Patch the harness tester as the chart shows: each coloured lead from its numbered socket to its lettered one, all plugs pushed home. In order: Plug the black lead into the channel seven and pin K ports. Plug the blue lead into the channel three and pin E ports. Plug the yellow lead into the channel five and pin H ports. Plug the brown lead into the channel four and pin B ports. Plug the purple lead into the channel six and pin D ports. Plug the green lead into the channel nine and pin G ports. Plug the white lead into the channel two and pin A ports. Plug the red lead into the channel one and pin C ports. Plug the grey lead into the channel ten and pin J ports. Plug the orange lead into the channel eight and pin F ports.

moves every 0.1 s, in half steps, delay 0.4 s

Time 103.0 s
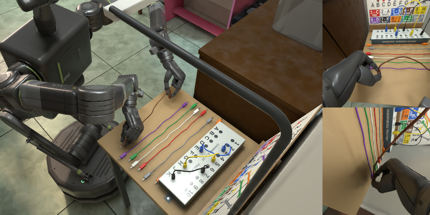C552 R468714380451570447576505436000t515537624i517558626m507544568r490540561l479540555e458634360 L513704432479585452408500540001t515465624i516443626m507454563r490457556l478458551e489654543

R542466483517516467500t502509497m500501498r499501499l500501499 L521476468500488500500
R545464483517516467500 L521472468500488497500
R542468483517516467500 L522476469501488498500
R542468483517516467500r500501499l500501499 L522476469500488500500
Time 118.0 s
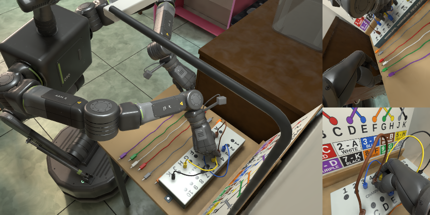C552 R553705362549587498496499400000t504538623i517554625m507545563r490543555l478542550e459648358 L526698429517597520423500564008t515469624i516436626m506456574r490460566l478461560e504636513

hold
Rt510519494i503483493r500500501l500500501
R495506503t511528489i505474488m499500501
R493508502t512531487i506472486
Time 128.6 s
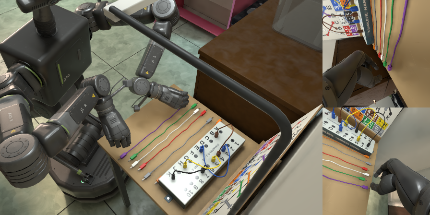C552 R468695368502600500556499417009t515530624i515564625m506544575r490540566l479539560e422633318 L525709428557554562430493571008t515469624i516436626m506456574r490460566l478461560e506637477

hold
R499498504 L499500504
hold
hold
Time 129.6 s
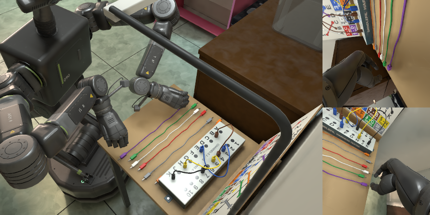C552 R466696368500600500557500418009t515530624i515564625m506544575r490540566l479539560e422634318 L525710429557554562430493571008t515469624i516436626m506456574r490460566l478461560e506637477

R599474498499506504500e542484531
R611470497499508504500e550484540
R611470497500508503500
R611470497500506503500 L499498502
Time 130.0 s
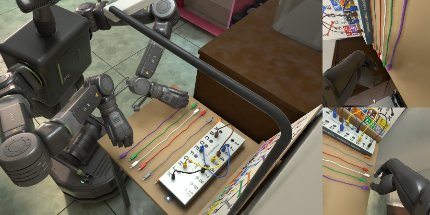C552 R473694368499600500556501417009t515530624i515564625m506544575r490540566l479539560e424633319 L525710429557554562430493571008t515469624i516436626m506456574r490460566l478461560e506637477

R611470497500506503500
R613472497499506504500e559496564
R612472496499506504500e558494571
R609472496499506502500
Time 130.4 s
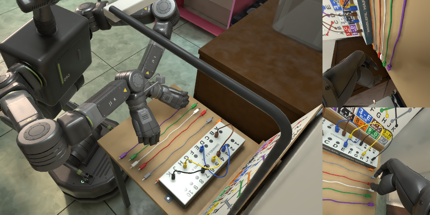C552 R495689367495600500551503414009t515530624i515564625m506544575r490540566l479539560e433630327 L525710429557554562430493571008t515469624i516436626m506456574r490460566l478461560e506637477

R606480493499506502500
R592504485
R575528474498504499500
R563550466
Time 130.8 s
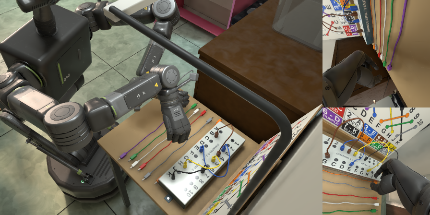C552 R518684366491600501547505412009t515530624i515564625m506544575r490540566l479539560e445629339 L526710429557554562430493571008t515469624i516436626m506456574r490460566l478461560e506637477

R557558464
R548562467
R537560473
R520558485e514554530
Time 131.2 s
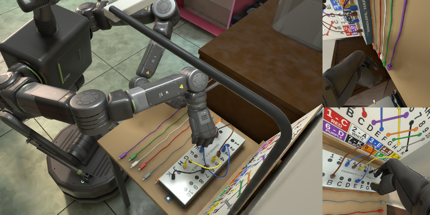C552 R537686362489599501544506411009t515530624i515564625m506544575r490540566l479539560e455634354 L526710429557554562430493571008t515469624i516436626m506456574r490460566l478461560e506637477

R505554494e508550512
R498544499
R496532499500498500500
R487518500496490505500
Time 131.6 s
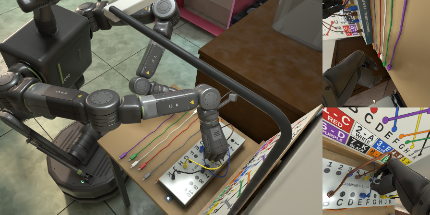C552 R546698356489599501544506411009t515530624i515564625m506544575r490540566l479539560e461644363 L526710429557554562430493571008t515469624i516436626m506456574r490460566l478461560e506637477

R478510498492482506500
R473502499490476510500
R467500499489472514500
R466498501489470514500
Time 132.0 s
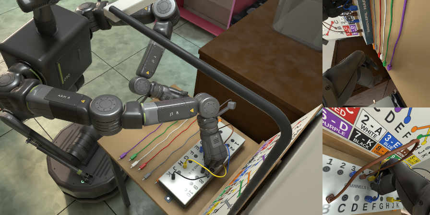C552 R546707356489599501545506411009t515530624i515564625m506544575r490540566l479539560e461651364 L526710429557554562430493571008t515469624i516436626m506456574r490460566l478461560e506637477

R467500499487470513500
R470500499487472510500t499500500
R469498500487472510500
R470498499488474511500r500501500
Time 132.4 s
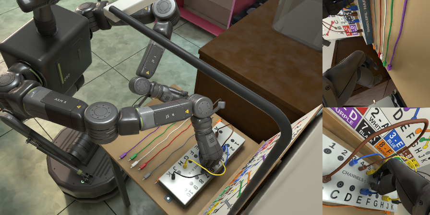C552 R541708356482598490560503420009t516530624i515564625m506544575r490540566l479539560e459651357 L526710429557554562430493571008t515469624i516436626m506456574r490460566l478461560e506637477

R473494499490478510500
R482484500492484506500
R490470502496492502500e497480495
R495452506501498498500e498472499
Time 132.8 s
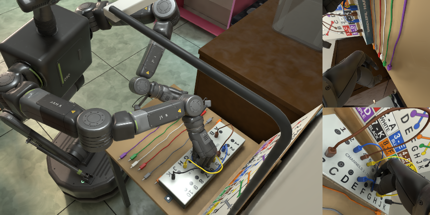C552 R535708355478595477575501434009t515530624i515564625m506544575r490540566l479539560e455649350 L526710429557554562430493571008t515469624i516436626m506456574r490460566l478461560e506637477

R490438512504504495500e495468496
R475428524509512492500e488462490
R458428533514520486500e480454481
R439438533517522483500e470458468
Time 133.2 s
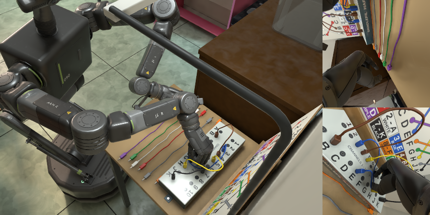C552 R532704355477593470581501442008t515530624i515564625m506544575r490541566l479539560e453646346 L525710429557554562430493571008t515469624i516436626m506456574r490460566l478461560e506637477

R424458531515522484500
R406482524513518487500
R393504514510514490500
R384516509509512492500e447506441
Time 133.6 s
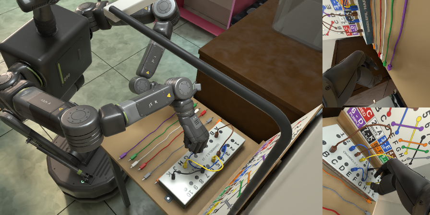C552 R526691360482596479575500434009t515530624i515564625m506544575r490541566l479539560e450638344 L526710429557554562430493571008t515469624i516436626m506456574r490460566l478461560e506637477

R384520509509512492500e448508447
R383520511509510492500e447506451
R383518511509510492500e446492459
R383520511508510494500e450484467
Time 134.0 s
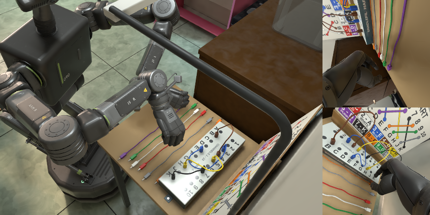C552 R507688365490599489567499426009t515530624i515564625m506544575r490541566l479539560e441635333 L526710429557554562430493571008t515469624i516436626m506456574r490460566l478461560e506637477

R386520510508510494500e453486472
R407516510507510495500e465496477
R430512507505508497500e476492488
R462506505e488490496
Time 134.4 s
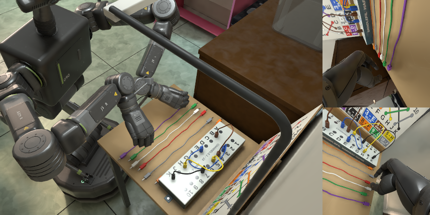C552 R484692367497600495562499421009t515530624i515564625m506544575r490541566l479539560e430635323 L525710429557554562430493571008t515469624i516436626m506456574r490460566l478461560e506637477

hold
hold
hold
hold
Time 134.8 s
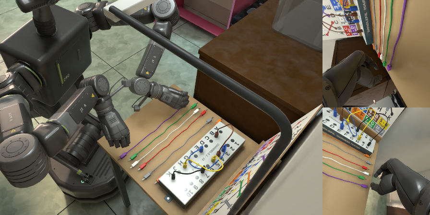C552 R467696368501600500557499418009t515530624i515564625m506544575r490541566l479539560e422633319 L525710429557554562430493571008t515469624i516436626m506456574r490460566l478461560e506637477

L497524500
L497548500
L497552500
L499532502e500518487
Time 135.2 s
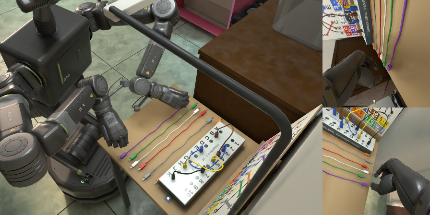C552 R466696368500600500557500418009t515530624i515564625m506544575r490541566l479539560e422632319 L525710429557554562430493571008t515469624i516436626m506456574r490460566l478461560e506637477

L495516506500496500500
L491508508500490500500
L491506508500486500500
L495506506500486500500
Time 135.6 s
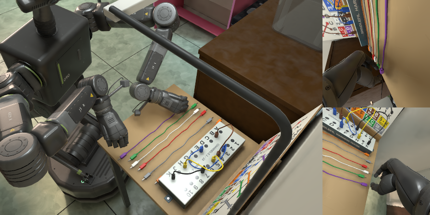C552 R466696368500600500557500418009t515530624i515564625m506544575r490541566l479539560e422632319 L525718429557554562430493571008t515469624i516436626m506456574r490460566l478461560e506642475

L497502503
Li500501499
hold
hold
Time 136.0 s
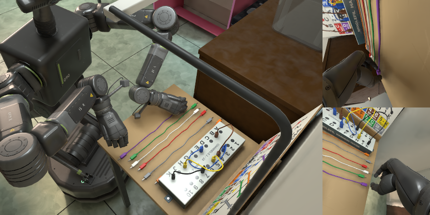C552 R466696369500600500557500418009t515530624i515564625m506544575r490541566l479539560e422632319 L524720430553553566425493566008t515469624i515436626m506456574r490460566l478461560e506645473

hold
L497500503500498500500t500496500i500505500
hold
Li501505500
Lt500497501i501506500
Lt500497501i501507500
